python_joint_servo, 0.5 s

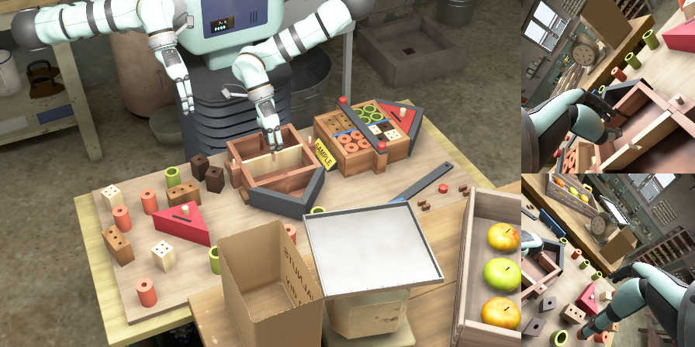R joints 77 91 -42 138 113 -102 101, 403 -242 317, 0 0 -100, 100 0 0, 81, tips 13 -10 103, 18 89 104, 3 90 105. L joints 107 23 -98 106 87 -99 148, 445 -49 138, 5 6 -100, -100 -7 -6, 19, tips 13 -23 105, 20 -55 106, 5 -55 106. Torso joints 248. Base. Camera 1480 -458 1107, -68 25 -69, 38 93 -4
right.servo_j([1.345, 1.583, -0.725, 2.403, 1.965, -1.774, 1.755])
right.gripper.move(0.081)
right.move_thumb(0.013, -0.010, 0.103)
right.move_index(0.018, 0.089, 0.104)
right.move_middle(0.003, 0.090, 0.105)
left.servo_j([1.873, 0.394, -1.702, 1.858, 1.526, -1.734, 2.577])
left.gripper.move(0.019)
left.move_thumb(0.013, -0.023, 0.105)
left.move_index(0.020, -0.055, 0.106)
left.move_middle(0.005, -0.055, 0.106)
torso.move(0.248)
base.move(0.000, 0.000, 0.000)

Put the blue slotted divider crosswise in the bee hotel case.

right.servo_j([1.343, 1.587, -0.723, 2.404, 1.965, -1.771, 1.752])
left.servo_j([1.748, 0.576, -1.627, 1.651, 1.390, -1.484, 2.094])
